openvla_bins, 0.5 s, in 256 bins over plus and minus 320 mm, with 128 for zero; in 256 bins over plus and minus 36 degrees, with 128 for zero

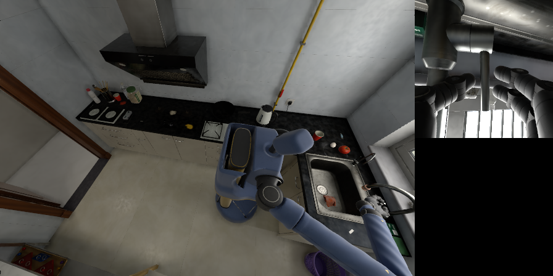R 1294 498 1053, 91 14 38, -13 -80 59, 26, tips 0 -24 176, 15 24 178, -15 24 178. Base. Camera 2133, -4 -58 -81

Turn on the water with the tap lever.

128 128 128 128 128 128 14 128 131 128 128 125 128 128 125 128 128 128 128
